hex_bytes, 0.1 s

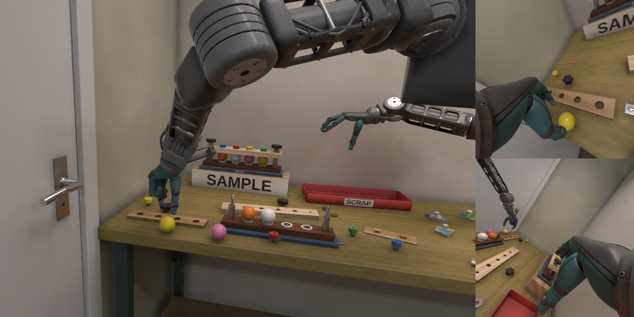R 376 165 1176, -50 87 0, -87 -50 2, 96, tips 15 -12 123, 21 106 124, 4 106 125, -13 107 122. L -171 327 832, 1 100 0, 63 -1 -77, 33, tips 15 -14 125, 15 -80 125, 6 -43 74, -10 -40 66. Base. Camera 1263, 1 22 98, 100 -6 0

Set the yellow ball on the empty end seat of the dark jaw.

8008008008008008000008008008008008008008008008008008008007FF7FF812800800800A73800800800800800800800800800800800800800800800
